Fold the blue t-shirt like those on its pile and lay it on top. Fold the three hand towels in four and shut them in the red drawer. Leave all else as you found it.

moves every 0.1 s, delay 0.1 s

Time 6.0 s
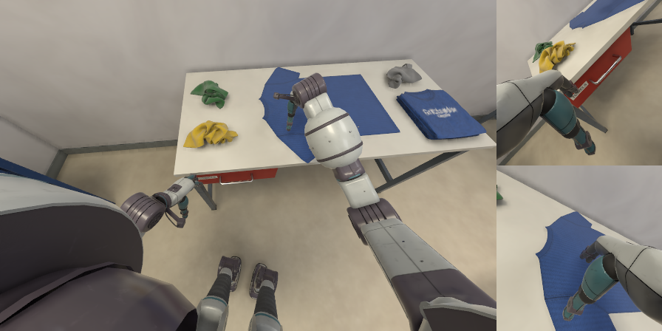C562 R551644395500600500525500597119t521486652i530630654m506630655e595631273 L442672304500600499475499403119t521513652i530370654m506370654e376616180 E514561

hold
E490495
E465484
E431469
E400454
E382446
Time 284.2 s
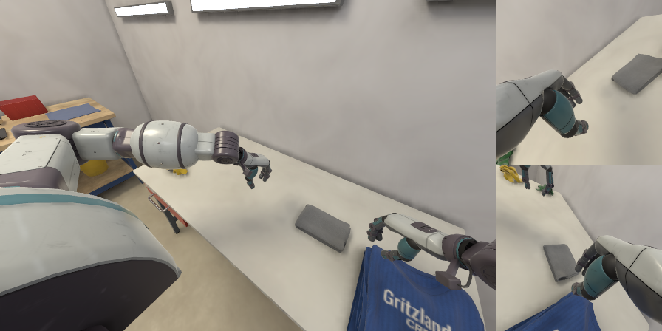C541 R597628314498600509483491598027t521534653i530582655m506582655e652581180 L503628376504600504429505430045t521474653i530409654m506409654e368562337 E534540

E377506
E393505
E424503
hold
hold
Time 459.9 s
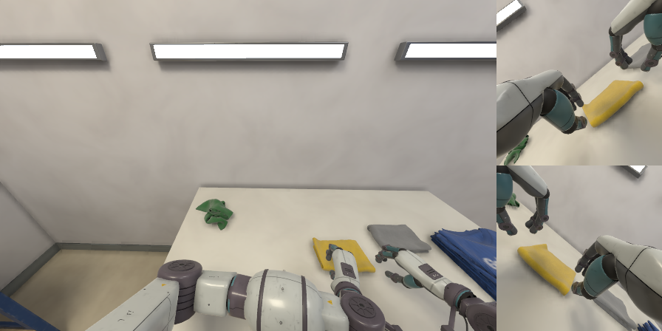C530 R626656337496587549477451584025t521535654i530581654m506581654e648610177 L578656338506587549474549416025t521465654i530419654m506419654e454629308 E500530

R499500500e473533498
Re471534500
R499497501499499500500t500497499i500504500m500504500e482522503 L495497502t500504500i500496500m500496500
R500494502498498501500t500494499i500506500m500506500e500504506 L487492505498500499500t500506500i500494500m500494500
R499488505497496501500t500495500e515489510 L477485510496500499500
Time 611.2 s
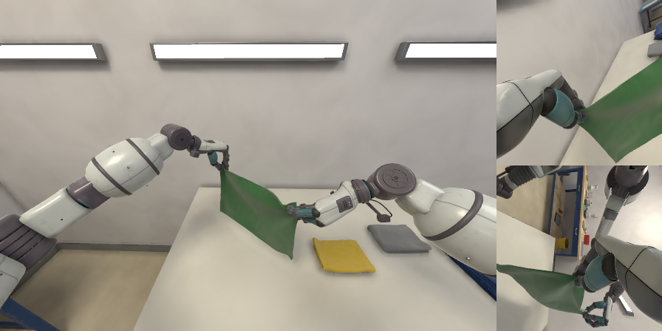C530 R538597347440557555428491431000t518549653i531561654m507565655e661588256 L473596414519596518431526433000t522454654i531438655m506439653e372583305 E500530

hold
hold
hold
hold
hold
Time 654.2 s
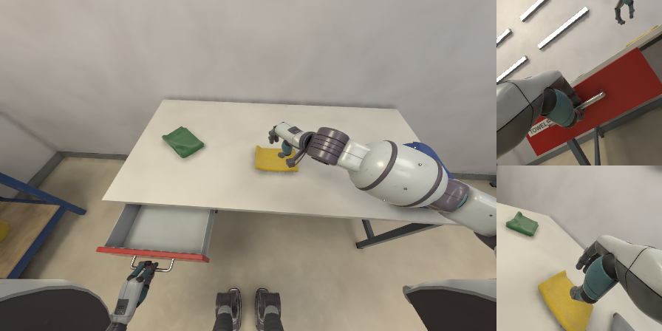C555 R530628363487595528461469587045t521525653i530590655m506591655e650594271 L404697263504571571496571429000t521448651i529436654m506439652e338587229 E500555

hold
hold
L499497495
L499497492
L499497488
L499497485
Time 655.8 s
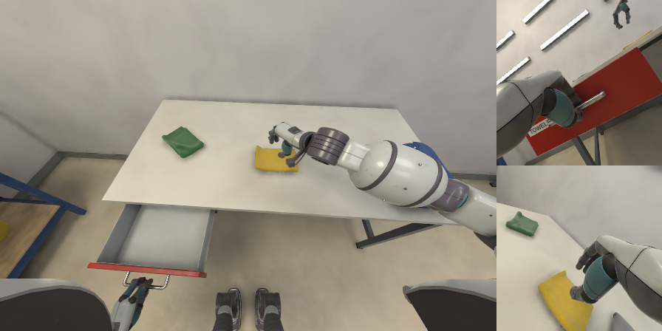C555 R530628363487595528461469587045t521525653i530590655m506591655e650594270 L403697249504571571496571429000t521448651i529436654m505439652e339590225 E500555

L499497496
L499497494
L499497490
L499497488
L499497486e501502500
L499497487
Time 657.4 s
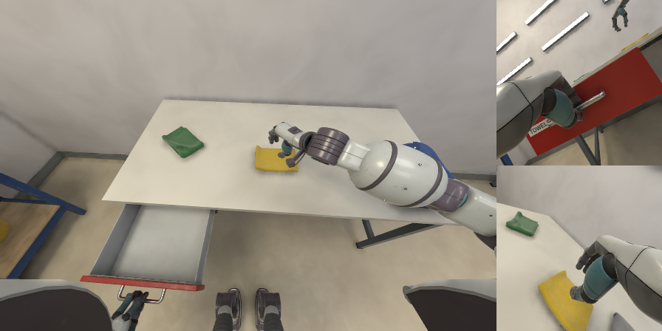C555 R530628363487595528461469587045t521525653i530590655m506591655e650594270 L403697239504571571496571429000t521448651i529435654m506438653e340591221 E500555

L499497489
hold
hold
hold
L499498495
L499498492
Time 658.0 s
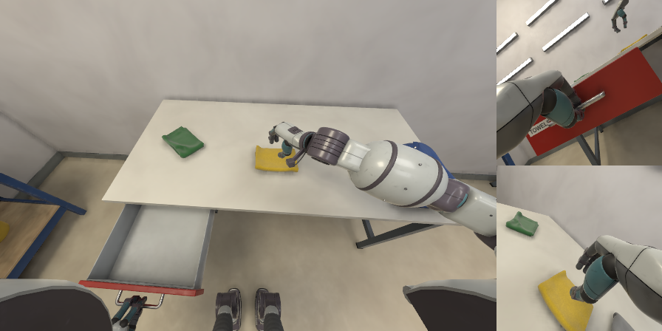C555 R530628363487595528461469587045t521525653i530590655m506591655e650594271 L403697236504571571496571429000t521448652i529436654m506438653e340592219 E500555

L499498490
L499498491
L499498491
L499498491
L499497493
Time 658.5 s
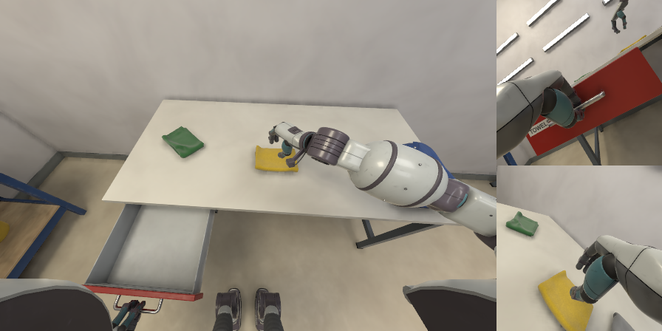C555 R530628363487595528461469587045t521525653i530590655m506591655e650594271 L402697232504571571496571429000t521448651i529435654m506438653e340593218 E500555

hold
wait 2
Lt503484494i500513494m500502499
Lt500499500i500501500m500501500
Lt500501500i500499500m500499500
hold
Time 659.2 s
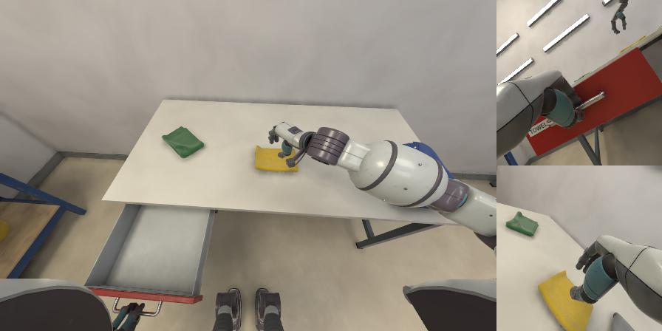C555 R530628363487595528461469587045t521525653i530590655m506591655e650594271 L402697231504571571496571429000t521450652i529434655m506438653e340593218 E500555

L500499499t500499499i500500499m500498499
Lt500499499i500499499
Lt500503500i500495500m500495500
Lt500510500i500489500m500487500
Lt500516501i500487501m500481501
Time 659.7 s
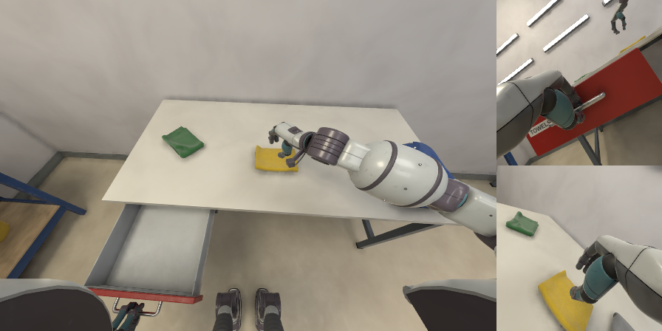C555 R530628363487595528461469587045t521525653i530590655m506591655e650594271 L402697230504571571496571429001t521453652i529430654m506433653e340593218 E500555

Lt500514501i500488500
Lt500507501m500493501
Li501497500
Lm500499501
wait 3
L499492493e498494494
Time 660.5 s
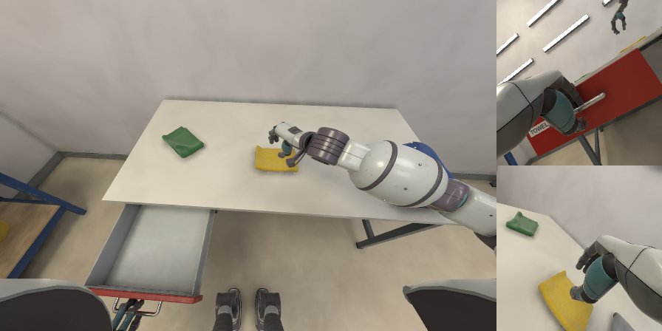C555 R530628363487595528461469587045t521525653i530590655m506591655e650594271 L402696230504571571496571429030t521468653i530417654m506417654e340593218 E500555

L499485485e496489488
L499482481
L500483483
L499489490
hold
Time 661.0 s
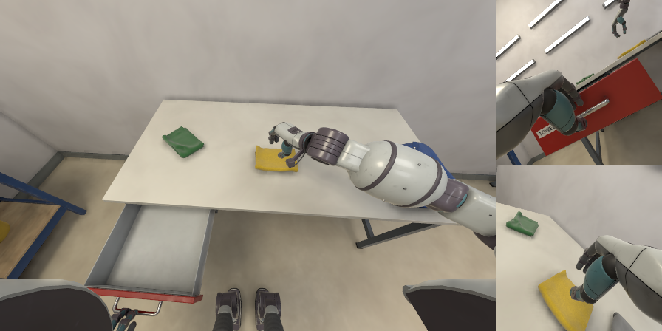C555 R530629364487595528461469587045t521525653i530590655m506591655e649594271 L402690224504571570496570429031t521468653i530417654m506417655e338588214 E500555

hold
hold
Rt500502500i500499500m500499500 L500489503t500501500i500499500m500498500
Rt500503500i500497500m500498500 L501477506501500500500t500505500i500495500m500495500
Rt500501500i500499500m500499500 L501465511t500506500i500494500m500494500
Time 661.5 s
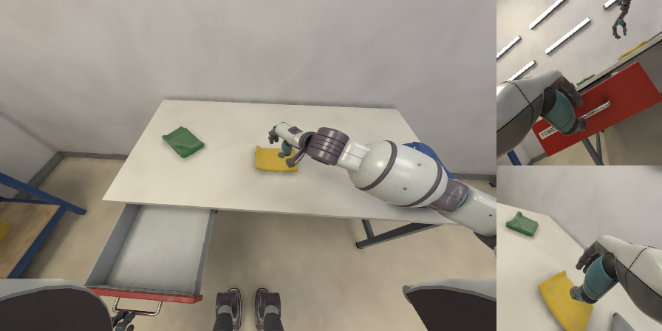C555 R530629364487595528461469587044t521525653i530590655m506590655e650594271 L402687223504571571496571429031t521468653i530416654m506416655e338586214 E500555

L502459516501500500500m500496500
L503463520
L504472523
L505479528501501499500
L506484533500502500500
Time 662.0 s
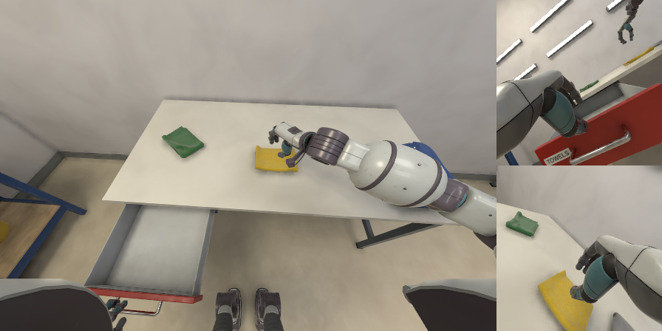C555 R530629364487595528461469587042t521526653i530589655m506589655e649594271 L403669232503571571496571430042t521473653i530411654m506411655e332570216 E500555

L507487539499502500500
L509489543499502500500
L510490547499502500500
L511491549499502500500
L512491549499502499500
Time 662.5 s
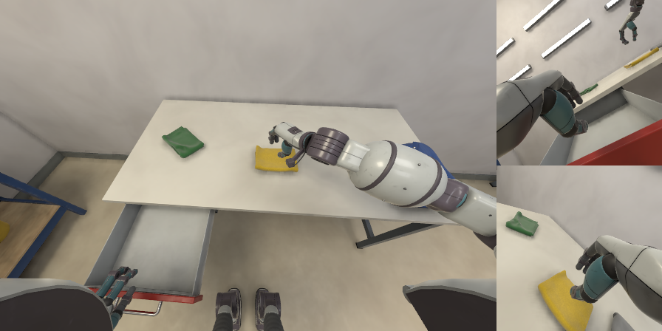C555 R530629364487595528461469587042t521526653i530589655m506589655e649594271 L407662253505572569494569428042t521473653i530411654m506411655e329559220 E500555

L512492549499501499500
L513493547498501500500
L514493544498502500500
R501500500500501500500 L515492541497502500500
R502500500499502500500 L516493538496502500500
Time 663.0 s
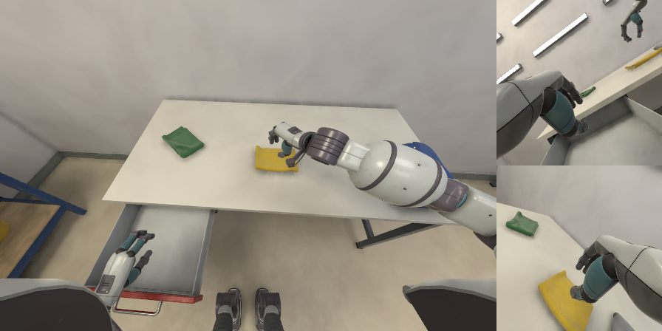C555 R530629364487595528461469587042t521526653i530589655m506589655e649594271 L415658279507574567492567426042t521473653i530411654m506411655e329554223 E500555

R504501500499502500500 L520493536496503500500
R506502500499502500500 L523493535495503501500
R508503499499502500500 L526492534495503501500
R510503499499503501500 L529492533495503500500
R512504500499503501500 L532493532495503500500e504520516
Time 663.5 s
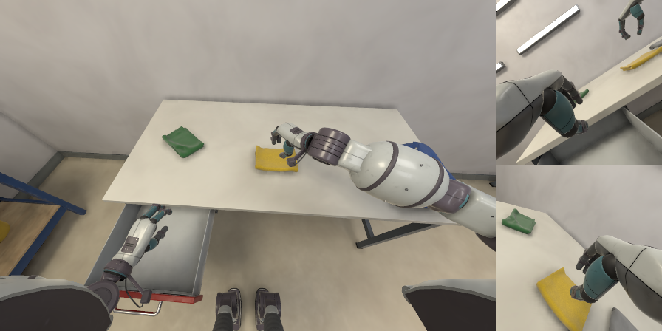C555 R533629363489596527465470589042t521526653i530589655m506589655e650594269 L426654299509580560488561421043t521474653i530411654m506411655e329557227 E500555

R513504500499502500500 L533493531495503500500
R515505499498502500500 L535493531495503500500
R516506499498503500500 L537493530495503500500
R515506499499503500500 L539493530495503501500
R515506500499503500500 L540494529495503501500e515533534
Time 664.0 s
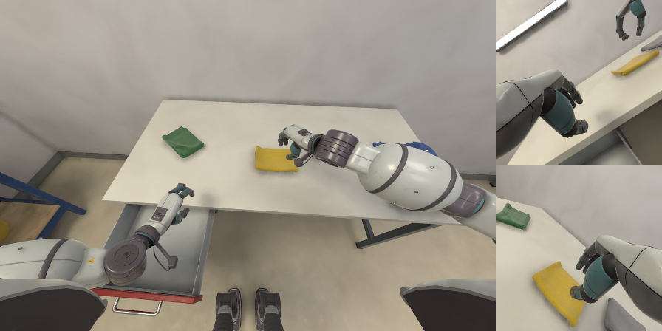C555 R540632363489596525469473591042t521526653i530589655m506589655e654591265 L444651315511585551484552416043t521474653i530411654m506411655e333570237 E500555

R515507500499503500500 L540495528495503500500
R514508500499502500500 L539495528495503500500
R513507499499502500500 L539496528495502500500
R511507499499503500500 L539496528495502501500e526526543
R509508499499503500500 L538497528495503501500e527521544
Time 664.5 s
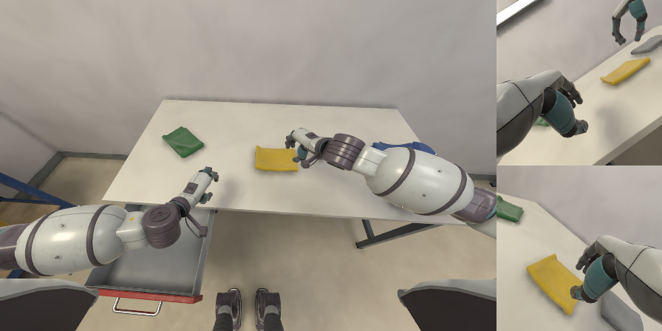C555 R548636363490597524474474593042t521526653i530589655m506589655e657589260 L466649330513590542479543413043t521474653i530411654m506411655e343588256 E500555

R507508500499502500500 L538498528495503501500e528518542
R506509500499502500500 L537500527495502501500e531518541
R505508500499502499500 L537499526495501501500e533516540
R504511499 L537501525495501502500e535515539
R504511500499501499500 L538501526496501503500e538512539
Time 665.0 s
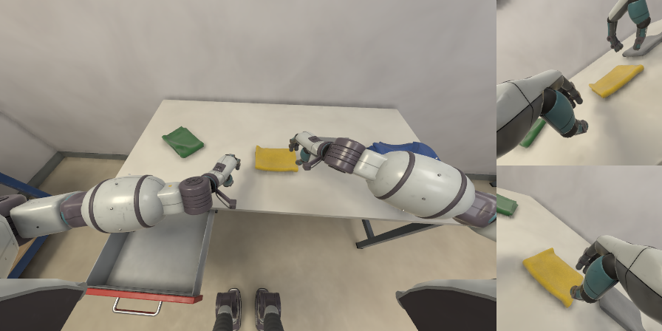C555 R552640362492597522478476595042t521526653i530589655m506589655e657589258 L487649345512594532474534409043t521474653i530411654m506411655e359598279 E500555

R504514499498502499500 L538503525496501502500e539511537
R503515499499502499500 L539503525496501502500e540510535
R502515499499501499500 L539504524496501502500e541508533
R502513500499501499500 L538503523496500502500e541505530
R501512500499502499500 L531504518496500502500e533504523
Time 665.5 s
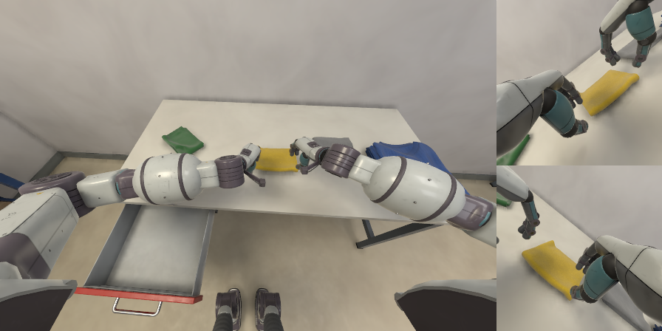C555 R554647362494598520480479596042t521526653i530589655m506589655e656592258 L507650358508597523471525407043t521474653i530411654m506411655e381604299 E500555

R500509500500501499500 L523503513498501501500e524503515
R500505499 L512502506499501500500
hold
hold
hold
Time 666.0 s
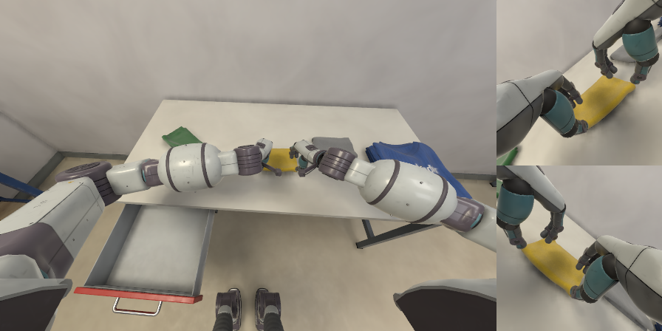C555 R554652362496598520481480596042t521526653i530589655m506589655e655594257 L518652364506598519470520407043t521474653i530411654m506411655e392605307 E500555

hold
R500500501
R499500501
R499499501
R499499501
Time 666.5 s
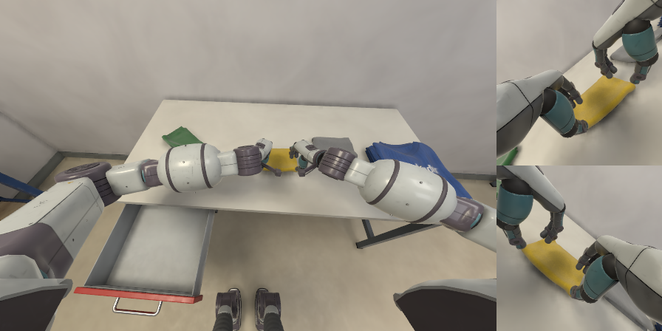C555 R554652362496598520481480596042t521526653i530589655m506589655e655594258 L518652364506598519470520407043t521474653i530411654m506411655e392605306 E500555

hold
hold
hold
R500503501 L499503501
R499507502 L499506502
R498511502 L498511503
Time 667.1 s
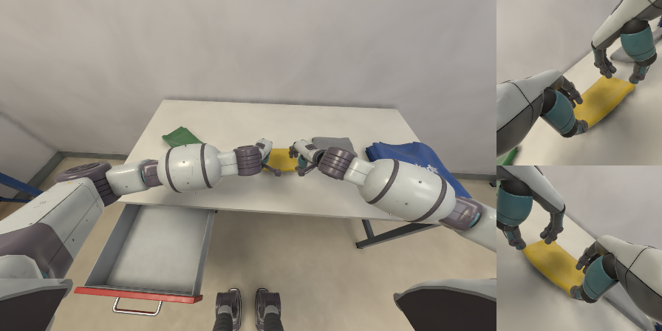C555 R554652363496598520481479596042t521526653i530589655m506589655e655594258 L517652364506598519470520407043t521474653i530411654m506411655e392605306 E500555

R498513503e496505503 L498513503
R498514503 L498515503
R499514503 L499515503
R499515502 L499515502e501503498
R499514502 L500514501
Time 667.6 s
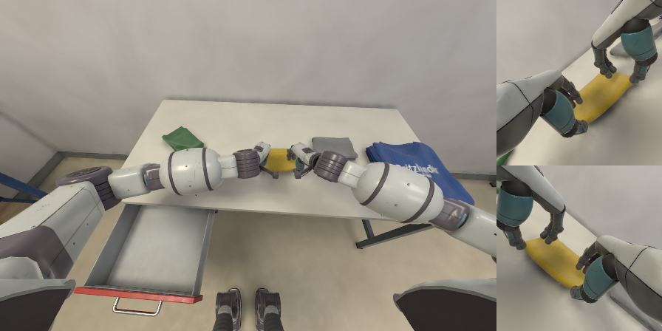C555 R553659364496598520481480596042t521526653i530589655m506589655e653597259 L517659366506598519470520407043t521474653i530411654m506411655e392608304 E500555

R499514501 L499514501
R500515500 L499515500
R500512500 L500512500
R500508500 L500508500
R500504500 L500504500
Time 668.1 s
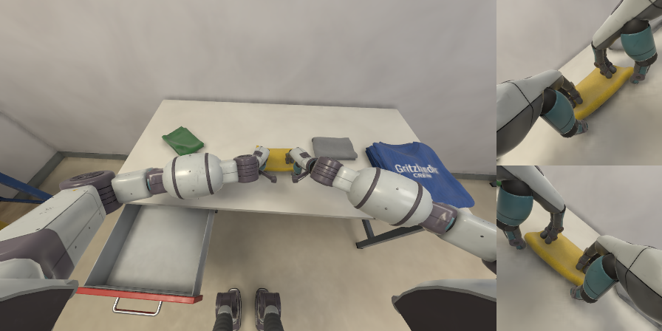C555 R553666364496598520481480596042t521526653i530589655m506589655e651601258 L516667366506598519470520407043t521474653i530411654m506411655e392610303 E500555

hold
hold
hold
R500501501t500503500i500496500m500496500 L500501502t501495500i500503500m500504500
R500501502t500505500i500494500m500494500 L500500503t501493500i500504500m500505500
R500501503i500494500 L501500503i500504500m500505500
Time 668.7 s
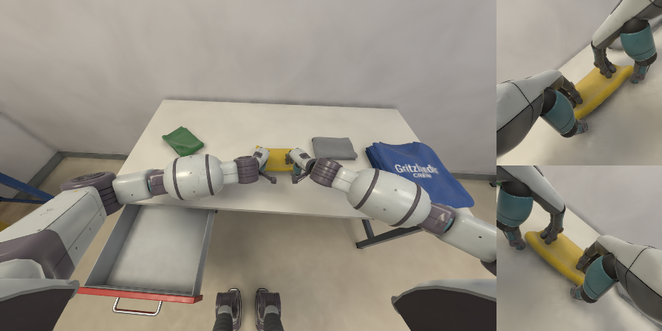C555 R553667365496598520481479596041t521527653i530588655m506589655e651602258 L516668366506598519470520407041t521473653i530411654m506411655e392611302 E500555

R499501503t500504500i500494500m500494500 L501500503t500495500i500504500m500505500
R499501503t500504500i500494500m500494500 L501500503t500496500i500504500m500505500
R500500503t500504500i500493500m500494500 Lt500496500i500504500m500505500
R500500502t500504500i500493500m500494500 L501500502t500496500i500504500m500506500
R500501502t500504500i500493499m500494499 L501500503t500496500i500505500m500506500
